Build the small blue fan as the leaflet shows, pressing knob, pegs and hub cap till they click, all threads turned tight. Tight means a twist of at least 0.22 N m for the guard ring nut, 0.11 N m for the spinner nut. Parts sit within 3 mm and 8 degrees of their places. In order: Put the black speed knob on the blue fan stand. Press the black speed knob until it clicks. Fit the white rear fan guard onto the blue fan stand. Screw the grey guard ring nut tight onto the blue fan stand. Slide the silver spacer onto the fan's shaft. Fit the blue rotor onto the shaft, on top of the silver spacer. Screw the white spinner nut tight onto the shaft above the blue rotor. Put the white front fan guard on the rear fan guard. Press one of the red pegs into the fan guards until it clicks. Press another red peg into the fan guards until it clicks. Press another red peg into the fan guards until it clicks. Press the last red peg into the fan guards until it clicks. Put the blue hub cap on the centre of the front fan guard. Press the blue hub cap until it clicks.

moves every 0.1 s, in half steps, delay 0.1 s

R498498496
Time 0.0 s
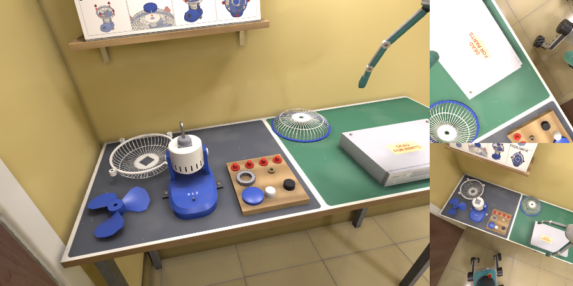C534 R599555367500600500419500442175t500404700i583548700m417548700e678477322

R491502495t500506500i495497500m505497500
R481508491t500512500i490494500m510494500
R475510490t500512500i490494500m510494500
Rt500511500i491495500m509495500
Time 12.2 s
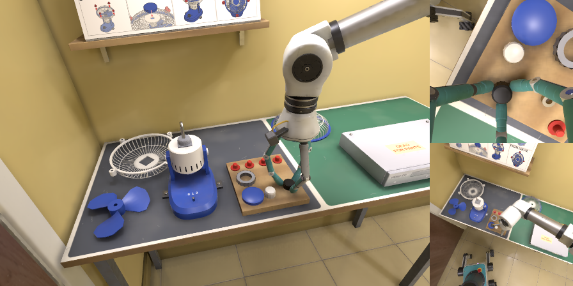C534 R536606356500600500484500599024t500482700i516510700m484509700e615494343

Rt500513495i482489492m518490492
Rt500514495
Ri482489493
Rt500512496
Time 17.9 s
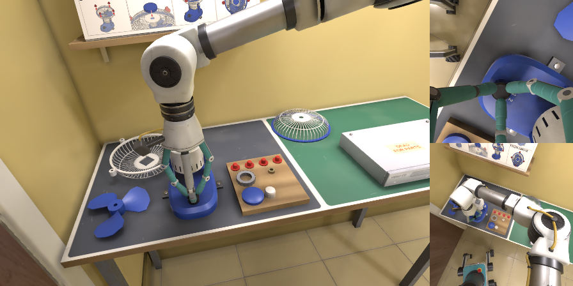C534 R479601347499600500484500599014t500487698i512507699m488507699e564501350

R502492499501500497500t500499501i499500500m501500500
R502480499t500492501i506503501m495503501
R502480499t500490501i508505501m492505501
Rt500491501
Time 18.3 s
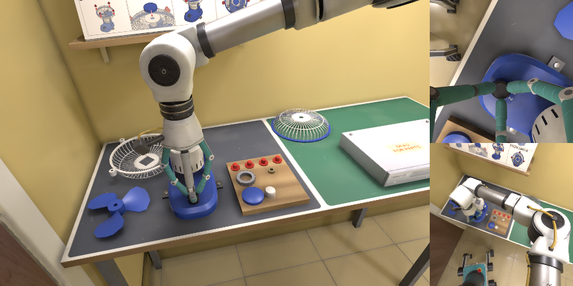C534 R479600347500600500484500599021t500482699i515508699m486508699e564500350

Rt500497500
hold
hold
R496486495505498502500t500502500i498499500m502499500
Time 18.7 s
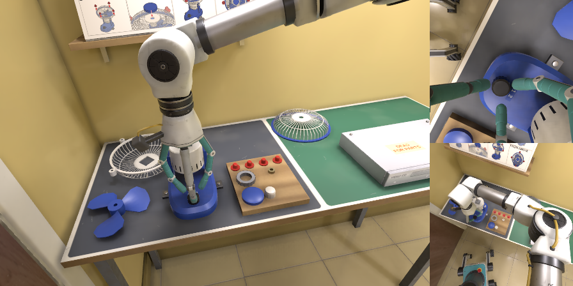C534 R479598347500600500484500599033t500477699i520512700m480511699e564499350

R486474493511496504500t500503500i496497499m504498499
R462460489523494507500t500507498i490494497m510494497
R436450486533492509500t500501500i498499500m501499500
R410446492542488509500i503502501m497501501
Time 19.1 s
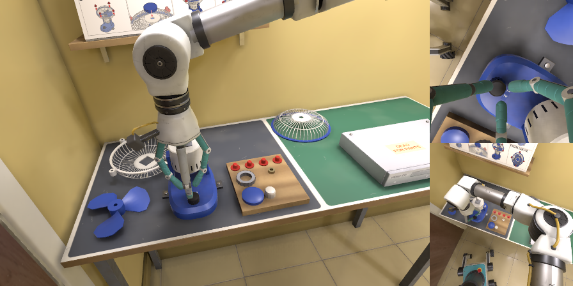C534 R476595347498600507482493598019t500482698i513507698m487508698e563497350

R393450504544484510500i505503502m495503502
R390462530541480507500
R397478557534480506500
R417500581525480506500
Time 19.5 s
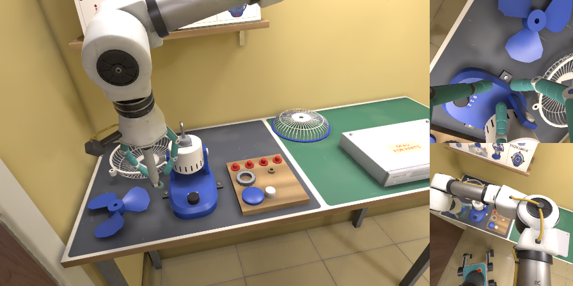C534 R460587350491595529474470592028t500480699i518510700m482510699e550492349

R436522594518482505500
R462546593516486506500
R479560583514490507500
R491564560511494506500
